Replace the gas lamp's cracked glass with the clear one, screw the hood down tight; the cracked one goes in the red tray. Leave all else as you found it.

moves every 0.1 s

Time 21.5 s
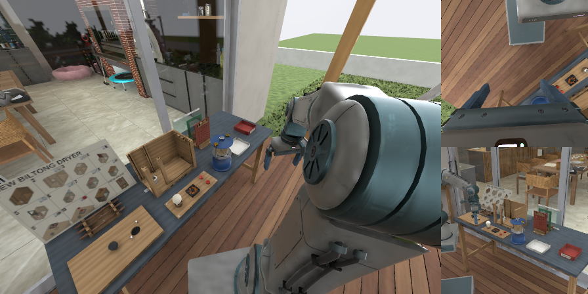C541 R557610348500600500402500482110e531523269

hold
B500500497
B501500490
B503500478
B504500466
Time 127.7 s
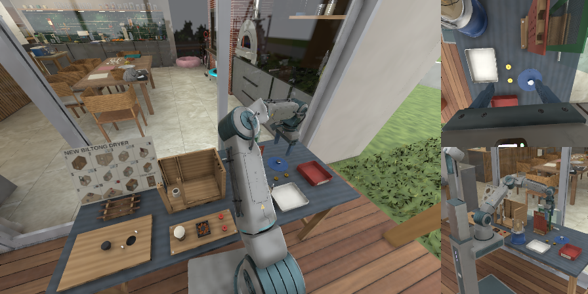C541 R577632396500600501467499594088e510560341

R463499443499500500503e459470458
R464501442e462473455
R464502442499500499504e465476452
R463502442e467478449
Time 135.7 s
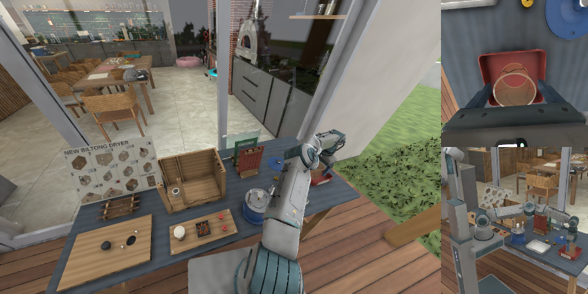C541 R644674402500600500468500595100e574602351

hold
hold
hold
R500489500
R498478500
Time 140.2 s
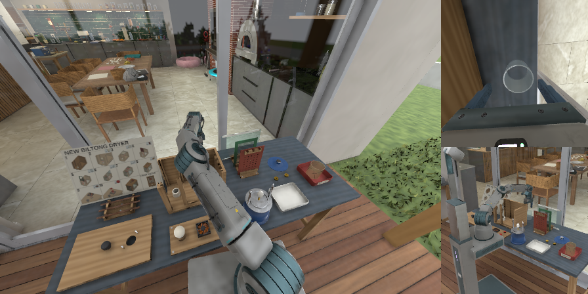C541 R465661429500600500470500595100e474593342

R498515507
R498523506
R499527503e499518504
R499524501e497516502
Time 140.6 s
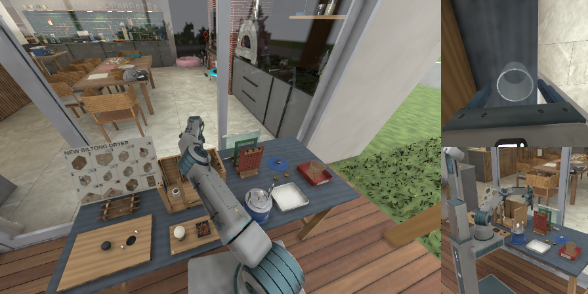C541 R464671431500600500470500595100e475599345

R500519501
R500510500
hold
R500500500
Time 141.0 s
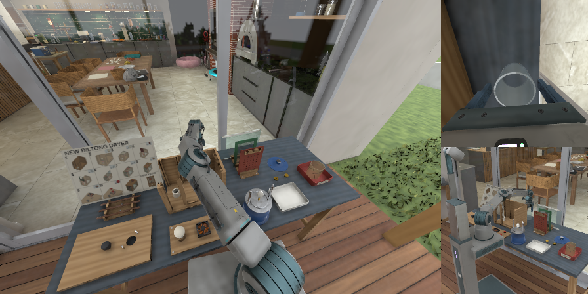C541 R464675431500600500470500595100e475602345

R500500500500500500494
hold
R500499500500500500494
hold
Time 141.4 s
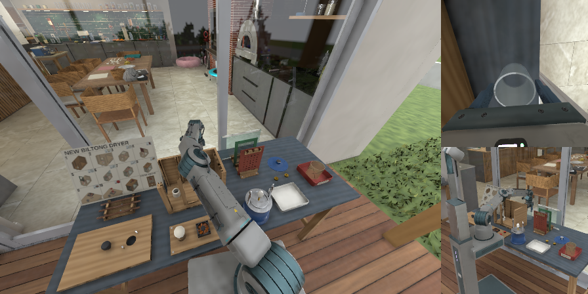C541 R464675431500600500470500595088e475602345

R501500500500500500494
hold
R500500500500500500494
hold
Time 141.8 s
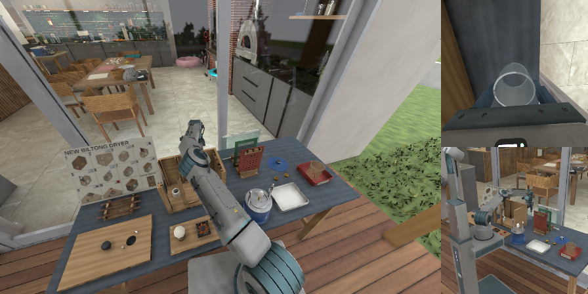C541 R464675431500600500470500595078e475602345

R500500500500500500494
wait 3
R500489500
R501477499
R503459497
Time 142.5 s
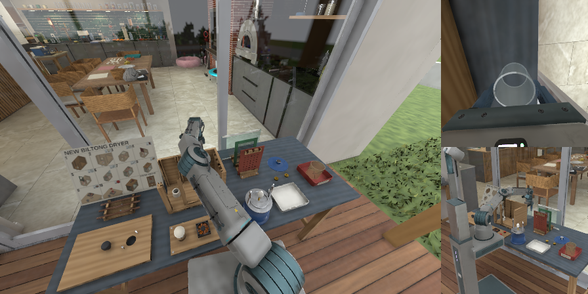C541 R464669431500600500470500595078e475600345

R505448494
R508439491
R511438487e499464485
R514438485e500464483
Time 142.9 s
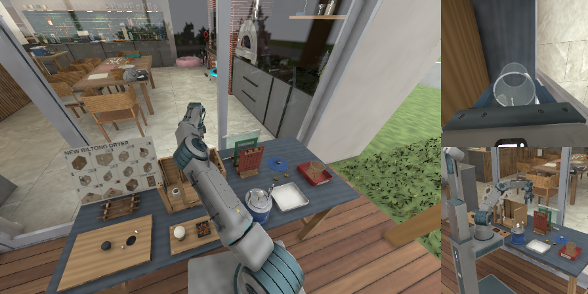C541 R468645427500600500470500595078e475586340

R515439483e502464482
R517439483e505465483
R517440481
R520444478500499500500
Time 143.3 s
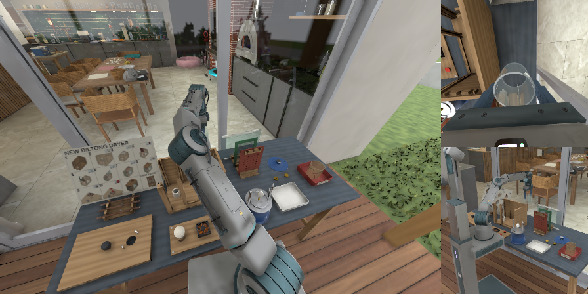C541 R474620419500600500470500595078e477571332

R525451472
R533466464
R539482457500500499500e498465459
R543494453e498468457
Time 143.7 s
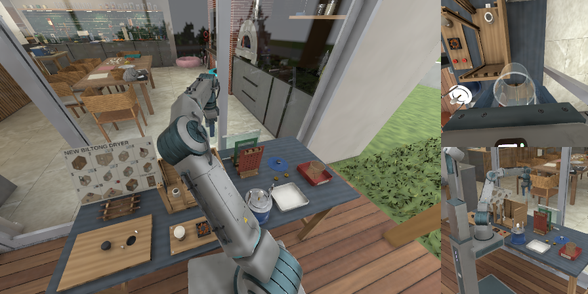C541 R488608404499600501469499595078e478556319

R544498452e503469458
R544499452e509470460
R544500452e513472462
R544500451e516473463
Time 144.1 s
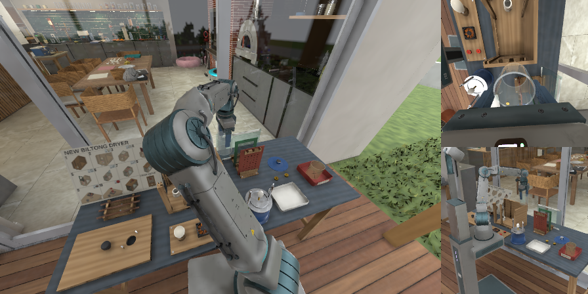C541 R506608384499600501469499595078e481543302

R544500451e518475463
R544502452
R544505453500499499500
R544508453
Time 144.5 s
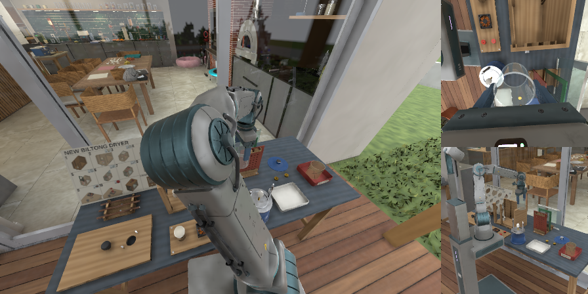C541 R524610365499600501468499595078e489533287

R543511453e512490473
R541512455
R538512459
R530509467
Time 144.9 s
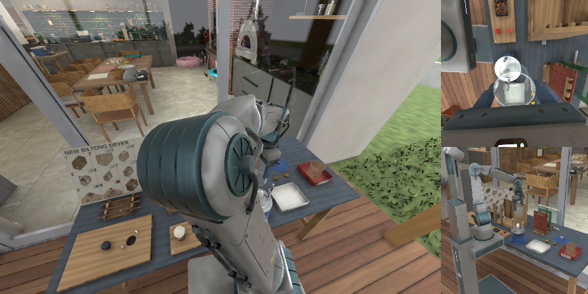C541 R539615347499600501468499595078e493530277

R521506478
R510502490
R504500497
hold
hold
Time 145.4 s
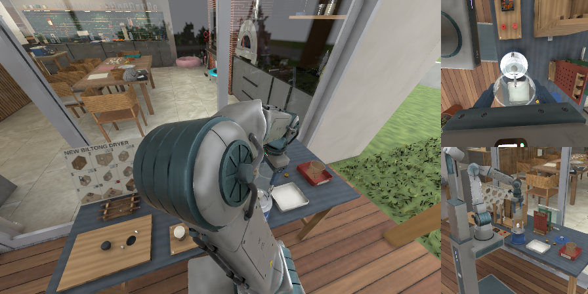C541 R543616343500600500468500595078e493530276

R501508500
R501519500
R501531499e515495508
R501539499e521493511
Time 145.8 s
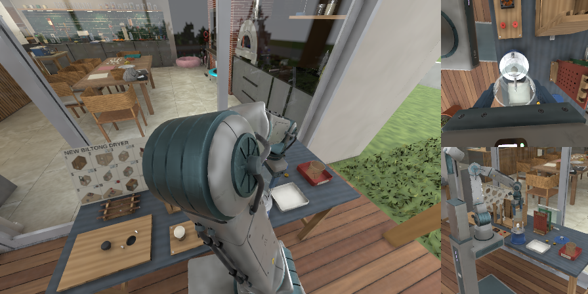C541 R544624343500600500468500595078e496529278

R501544500500500500500e526493516
R501543500
R500535500
R500525500
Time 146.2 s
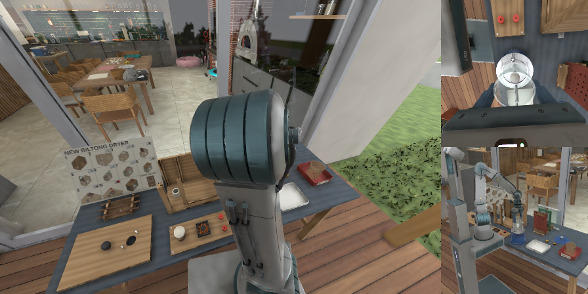C541 R544641343500600500468500595078e505527285

R500513500
hold
hold
hold
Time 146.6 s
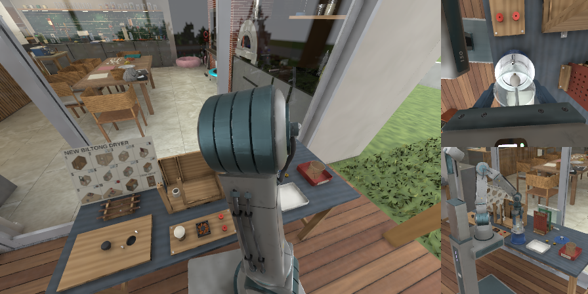C541 R544644343500600500468500595078e506527288

R501502500
R502505500
R502508500
R501509500
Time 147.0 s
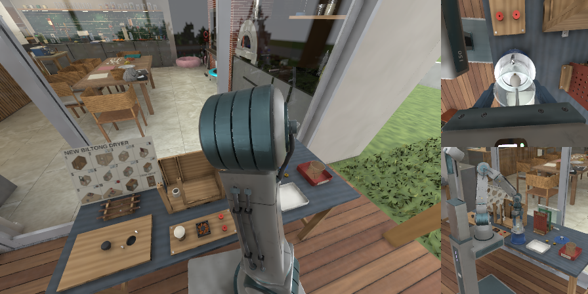C541 R544646343500600500468500595078e507528290

R500508500
hold
hold
R500505499501500500500
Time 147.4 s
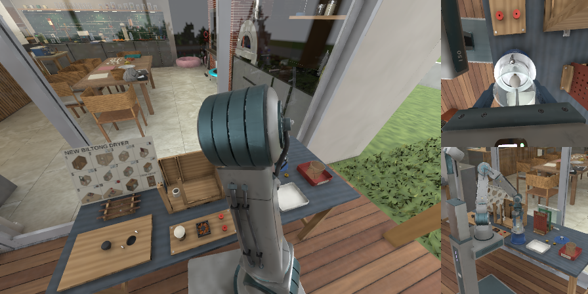C541 R544646343500600499468501595078e506528291

hold
R500504499
R500501499
R500497499
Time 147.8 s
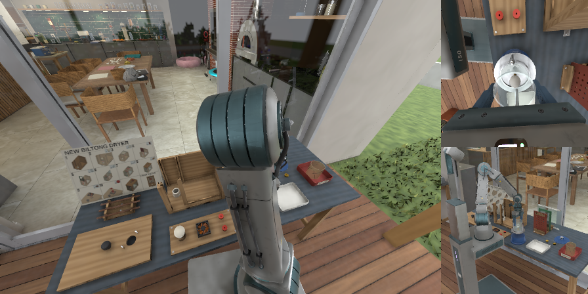C541 R544646343500600499468501595078e506528291

R500493500
R500491500
R500494500
hold
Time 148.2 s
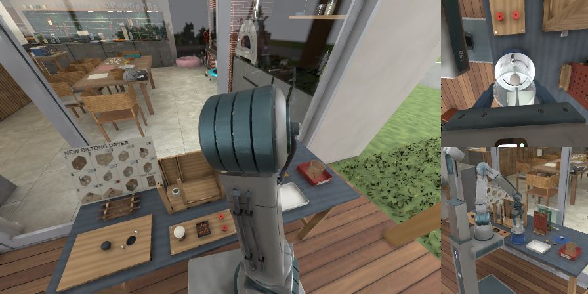C541 R544644343500600500468500595078e507527288

hold
hold
R498503501
R497507502
R498510501
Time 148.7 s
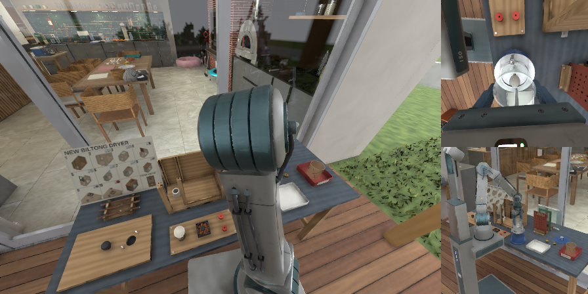C541 R544645343500600500468500595078e506528289

R499510500
R500506500
R500502500
hold
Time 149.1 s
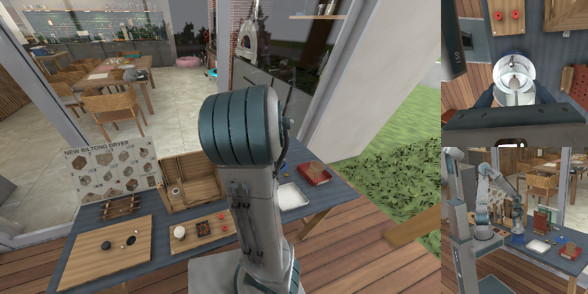C541 R543648343500600500468500595078e506528292

hold
R500501500500500500520
hold
hold
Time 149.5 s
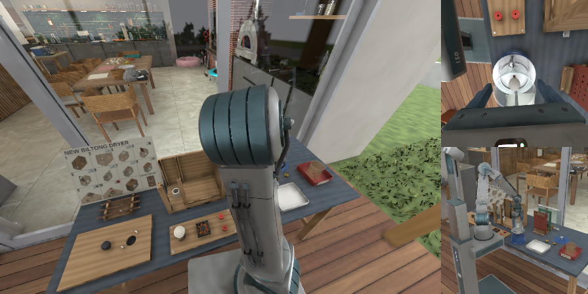C541 R543648343500600501468499595098e506528292

hold
hold
hold
R500489501
R500478501500500500497
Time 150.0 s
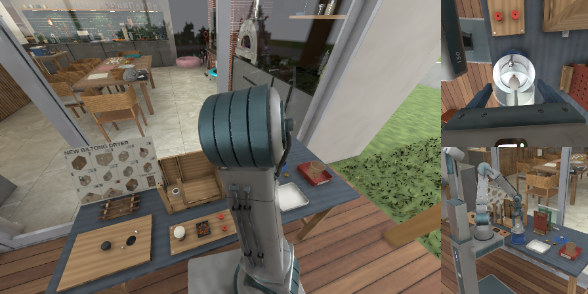C541 R543646343500600500468500595098e506528290

R502466504
R506463509500500500493
R512472519e510497499
R517485527e504503521
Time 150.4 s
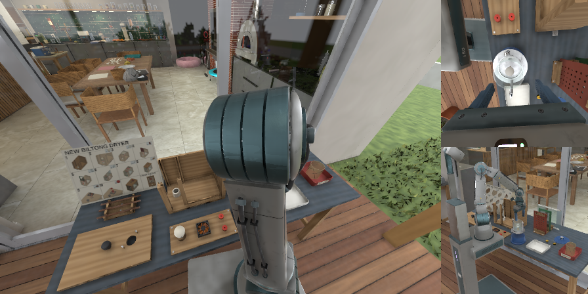C541 R547633349500600501468500595089e509526284

R521493531e490511537
R523495537499499500494e479520550
R528495545e488524558
R534495553500500500493e501525560
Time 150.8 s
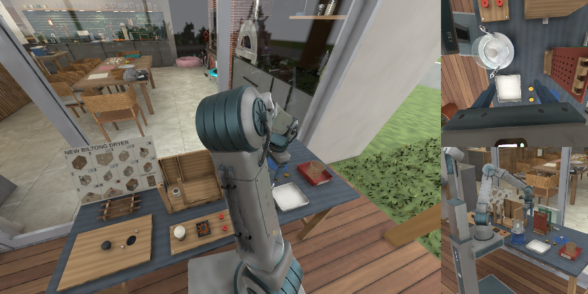C541 R557630365500600499468500595076e504533303

R536495555e511525557
R535495555501500500494e516527554
R535495555
R536495555501500500494
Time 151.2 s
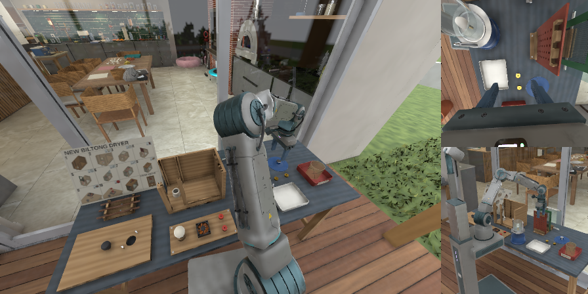C541 R571629387500600500468500595064e510544325

R535496555
R533508551500500500495
R529527545
R525543539501500500495
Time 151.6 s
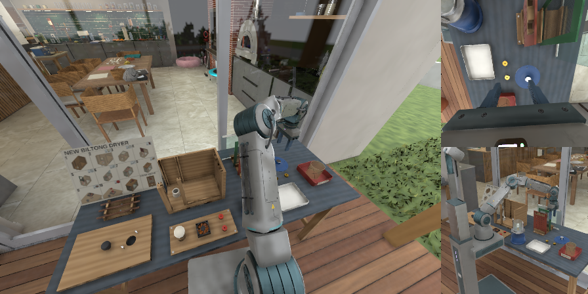C541 R584635407499600499468501595054e523559343

R522550535e524544531
R521552533501500499497e524547528
R519554531e525548524
R517555527e524546519
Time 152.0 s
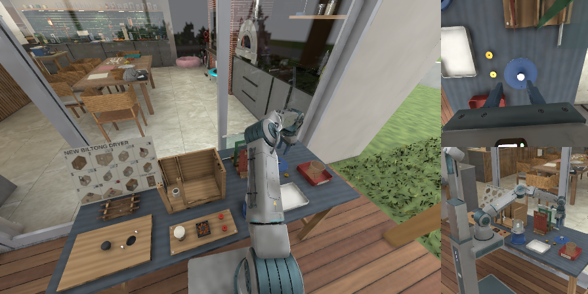C541 R593656420500600499467501595051e534578355

R513555521e520543515
R509548516e516537511
R506536511
R504520507
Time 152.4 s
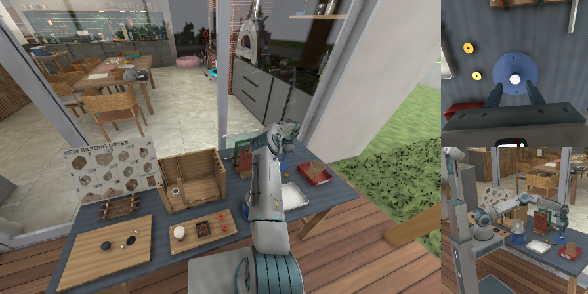C541 R596674426500600499467501595051e542594360

R501508503501499500500
R500501501
hold
hold
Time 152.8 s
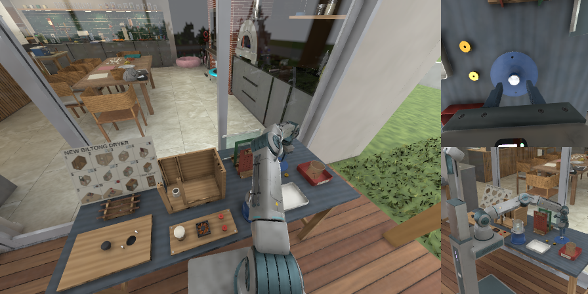C541 R597675426500600500467500594051e543595360

R500505500
R500511499
R500518499
R500521499
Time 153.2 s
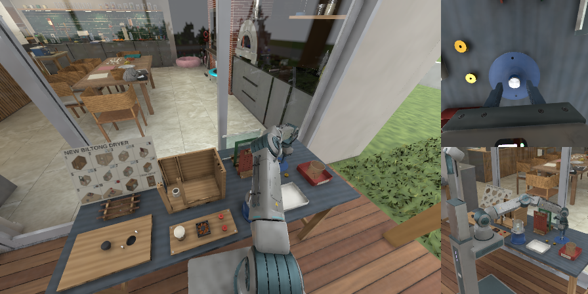C541 R597680426500600500467500594051e543597360

R499519499
R499514500
R500508500
R500503500
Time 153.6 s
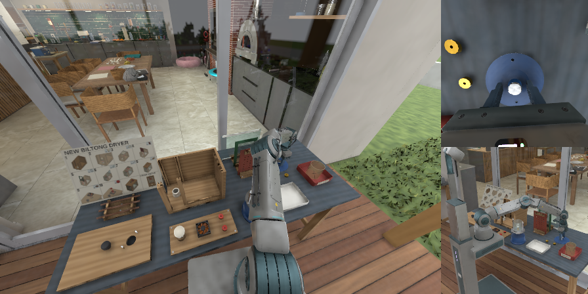C541 R597686426500600500467500594051e544600361

hold
R500499500500500500460
R500500500500500500460
R500500500500500500464
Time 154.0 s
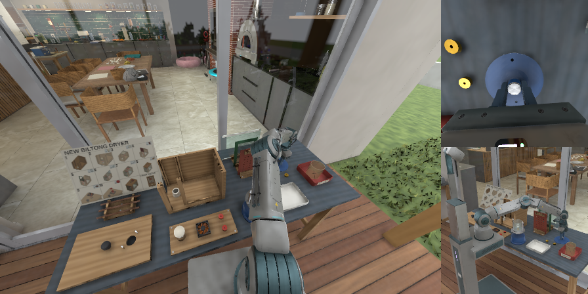C541 R596685426500600500467500594029e544600361

hold
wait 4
R500490499
R499478498
R497460495
